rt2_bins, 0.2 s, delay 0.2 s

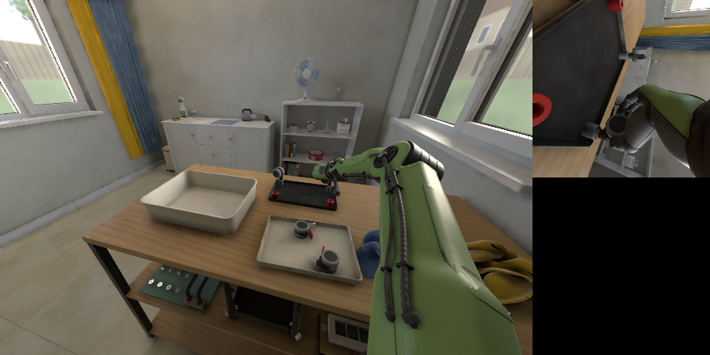R 583 -717 835, 22 -79 -57, 95 30 -6, 42, tips 16 18 124, 24 76 125, 6 75 125, -10 43 56. Base. Head -35 28. Camera 125 -53 1239, 73 -51 -47, -57 -82 0

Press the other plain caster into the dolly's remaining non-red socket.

0 127 128 124 128 127 125 182 128 128 128 128 128 128 128 128 128 128 128 128 128 128 128 128 128
